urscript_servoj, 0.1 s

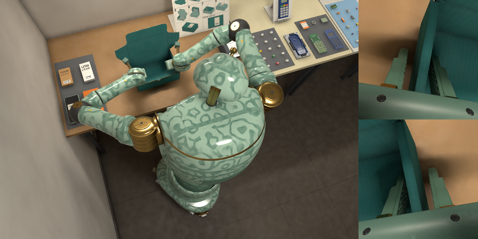R joints 106 7 -127 99 -149 69 -88, 536 -20 824, 55 2 -84, 4 -100 0, 30. L joints 72 49 -87 117 57 -87 105, 523 204 826, 56 2 -83, 5 -100 1, 30. Torso joints 277. Base. Camera -214 252 2046, 32 -15 -93, -32 -95 4
servoj([1.8463, 0.1203, -2.2147, 1.7340, -2.5949, 1.2130, -1.5403]) # right
rq_move(186) # right
servoj([1.2542, 0.8528, -1.5237, 2.0472, 0.9872, -1.5227, 1.8398]) # left
rq_move(185) # left
set_torso([0.277])
set_base([0.000, 0.000, 0.0000])

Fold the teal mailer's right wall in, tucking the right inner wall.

servoj([1.8997, 0.1285, -2.2106, 1.7970, -2.6212, 1.2541, -1.5138]) # right
rq_move(174) # right
servoj([1.3171, 0.8840, -1.5287, 2.1185, 1.0380, -1.5655, 1.8649]) # left
rq_move(174) # left
set_torso([0.275])
set_base([0.000, 0.000, 0.0004])
